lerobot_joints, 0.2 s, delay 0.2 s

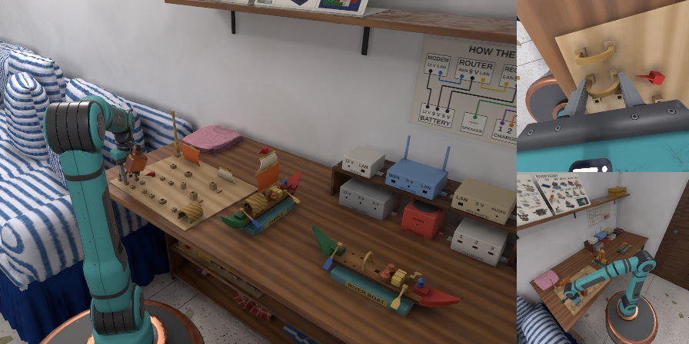R joints -51 -5 120 0 65 141, 380 403 821, 0 1 -100, 100 1 0, 49. Base. Camera -299 -938 1609, 63 61 -48, 69 -73 -1
{"j1.pos": -51.4, "j2.pos": -4.9, "j3.pos": 119.8, "j4.pos": 0.4, "j5.pos": 64.7, "j6.pos": 141.0, "grip.pos": 45, "forward.pos": 0.0, "left.pos": 0.0, "turn_left.pos": 0.0}

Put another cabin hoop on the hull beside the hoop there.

{"j1.pos": -48.9, "j2.pos": -8.0, "j3.pos": 118.6, "j4.pos": 0.4, "j5.pos": 69.1, "j6.pos": 138.4, "grip.pos": 36, "forward.pos": 0.0, "left.pos": 0.2, "turn_left.pos": 0.0}
